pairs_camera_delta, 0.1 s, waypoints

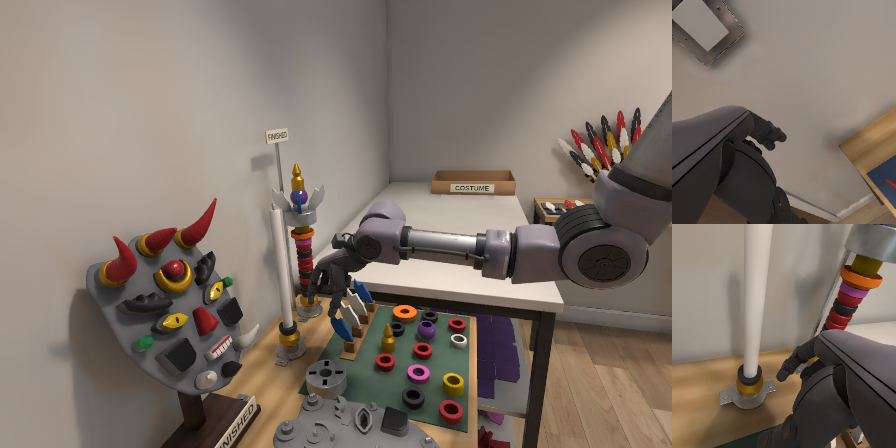R -27 168 746, -24 97 5, -52 -18 84, 37, tips 15 10 124, 24 81 126, 5 44 68, -12 42 61, -27 39 54. L -308 243 23, 6 95 31, 94 5 -35, 96, tips 15 12 123, 26 -105 124, 5 -106 125, -16 -106 122, -40 -102 103. Base. Camera 500, -6 -95 -30

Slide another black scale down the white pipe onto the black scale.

R: position x=+83 y=+22 z=-64 rotation rx=-2.3 ry=-20.8 rz=-6.0 grip=+1 thumb thumb_x=+0 thumb_y=+0 thumb_z=+0 index index_x=+0 index_y=+2 index_z=+0 middle middle_x=+0 middle_y=+0 middle_z=+5 ring ring_x=+0 ring_y=-1 ring_z=+4 little little_x=+0 little_y=-1 little_z=+5 | L: position x=+0 y=+0 z=+0 rotation rx=-0.1 ry=+0.0 rz=+0.1 | base forward=+0 left=+0 turn_left=+0.0
